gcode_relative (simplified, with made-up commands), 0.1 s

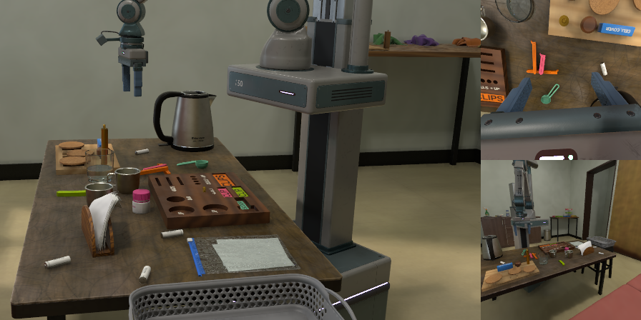R 384 -298 237, 0 0 -100, -18 -98 0, 90. Base. Camera 1274 1296 512, -61 -75 -26, -78 63 4

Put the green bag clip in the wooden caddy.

G91 G1 X25.1 Y13.6 Z0.1 A0.3 B-0.4 C-2.0 S49.8
